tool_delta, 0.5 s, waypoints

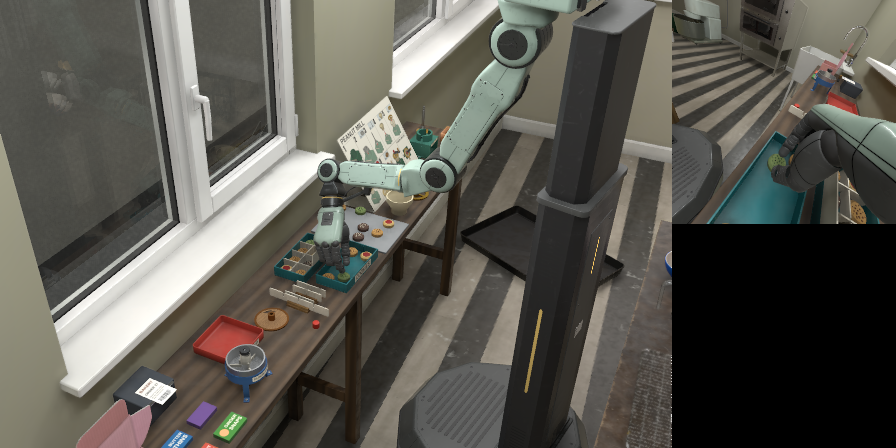R 13 1273 1710, 24 96 -10, -37 0 -93, 7, tips 19 38 149, 21 75 150, 8 52 89, -13 48 79. Camera 1321, 0 55 83, 100 1 0

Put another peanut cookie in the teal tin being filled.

R498491500478506572493t501507499i501492498m500500499r500500499
